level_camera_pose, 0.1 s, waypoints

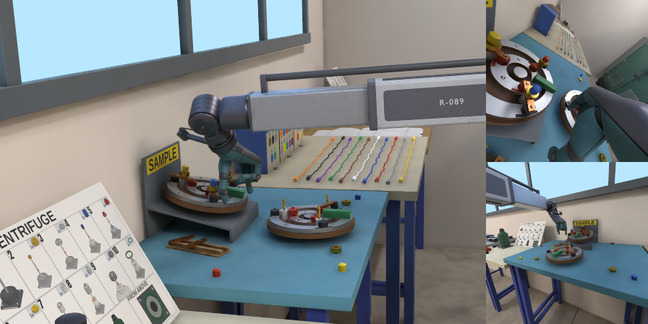R -28 400 1537, 0 100 1, 64 -1 77, 46, tips 16 3 122, 15 91 122, 6 37 86, -9 31 78, -18 32 70. Base. Camera 1369, -1 21 98, 100 4 0
R493600634500600501564499577046t500500500i500500500m500500500r500500500l500500500 B500500500

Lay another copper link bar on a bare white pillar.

R479603628499600500565500576046t500499500m500499500r500500499l500500501
